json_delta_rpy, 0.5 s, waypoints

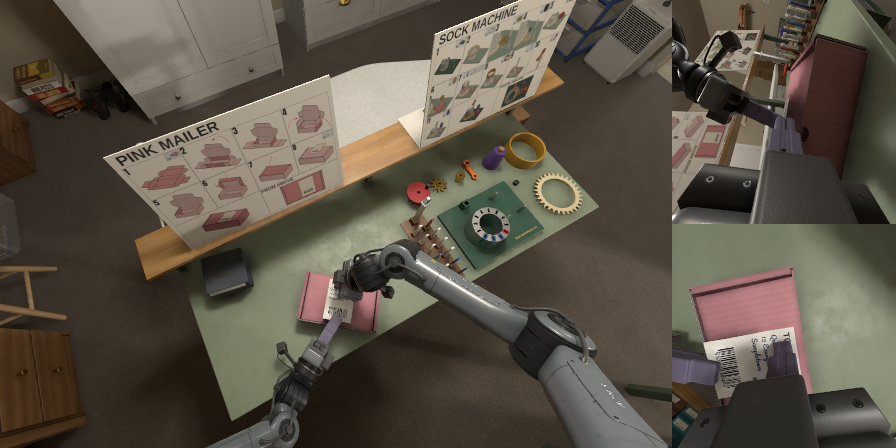R 380 -11 82, 5 31 -95, 99 -16 0, 0. L 284 1 81, 85 -53 -8, -9 2 -100, 0. Base. Head 0 68. Camera 217 0 944, 37 0 -93, 0 -100 0

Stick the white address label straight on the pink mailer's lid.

{"right": {"position": {"x": 0.1, "y": -1.1, "z": -5.5}, "rotation": {"roll": 0.0, "pitch": -0.1, "yaw": -0.1}}, "left": {"position": {"x": 0.1, "y": -0.1, "z": -0.2}}, "base": {"forward": 0.0, "left": -0.1, "turn_left": 0.0}, "head": {"pan": 0.1, "tilt": 0.0}}
